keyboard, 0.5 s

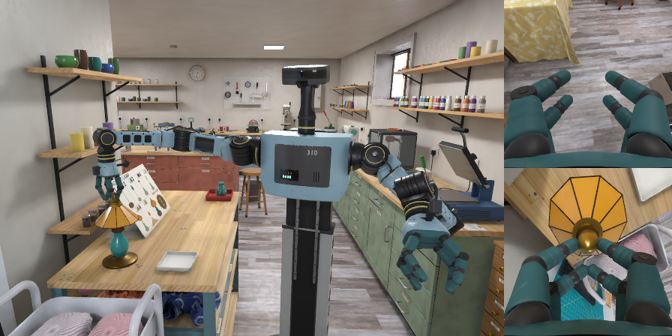R -530 369 1181, 0 100 0, 82 0 -58, 19, tips 19 -18 131, 19 18 130, -19 6 127, -19 -6 127. L 345 331 553, -13 58 -80, -99 0 16, 41, tips 18 29 131, 19 -29 131, -19 -29 131, -19 29 131. Base. Camera 1441, 0 21 98, 100 -1 0

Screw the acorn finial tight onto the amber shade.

R> a3 w24 e63 x15
